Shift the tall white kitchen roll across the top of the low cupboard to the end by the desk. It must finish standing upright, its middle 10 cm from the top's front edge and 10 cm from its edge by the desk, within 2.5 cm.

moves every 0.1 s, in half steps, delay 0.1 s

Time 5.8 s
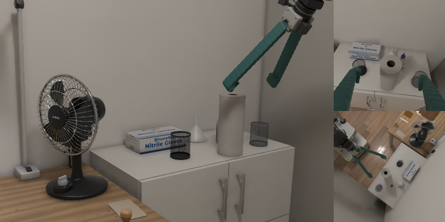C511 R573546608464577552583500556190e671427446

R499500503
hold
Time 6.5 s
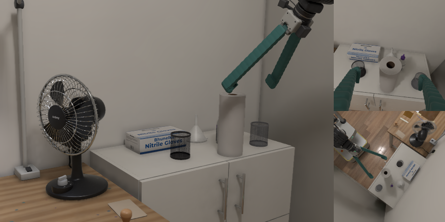C511 R571549610464577553583500556190e669428449

R473558537
R471562542
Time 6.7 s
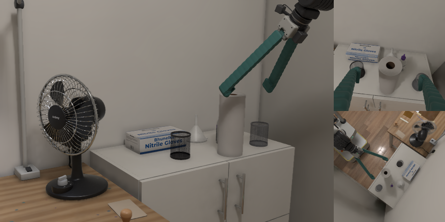C511 R568556615464577552583500556184e665429455

R474558541503500501460
R478552538503500501460
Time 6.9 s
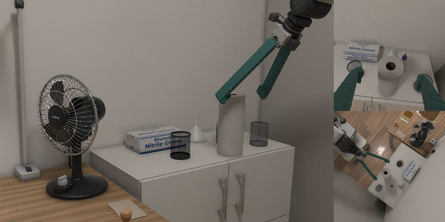C511 R566561619464577552583500556171e662431462

R480544528501500502460
R483536523500500500460
